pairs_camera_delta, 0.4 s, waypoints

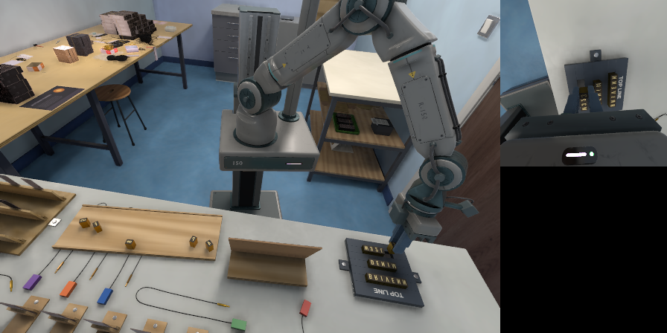R 366 195 591, -9 85 53, -14 51 -85, 16. Base. Camera 1381, 6 -74 -66

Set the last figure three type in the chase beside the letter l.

position x=-4 y=+14 z=+14 rotation rx=-0.2 ry=+0.1 rz=+0.2 grip=-16 | base forward=+0 left=+0 turn_left=+0.0
